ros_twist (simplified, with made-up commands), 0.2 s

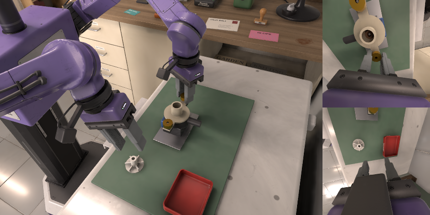R 513 -206 167, 34 2 -94, 94 5 34, 46. L 566 46 99, 0 0 -100, -83 56 0, 27. Camera 704 -459 582, -28 64 -71, 94 35 -5

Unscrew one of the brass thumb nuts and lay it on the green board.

right_twist: {linear: {x: 0.000, y: 0.000, z: 0.000}, angular: {x: 0.00, y: 0.00, z: 0.00}}
right_gripper: {position: 0.046}
left_twist: {linear: {x: 0.000, y: 0.000, z: 0.000}, angular: {x: 0.00, y: 0.00, z: 2.02}}
left_gripper: {position: 0.000}
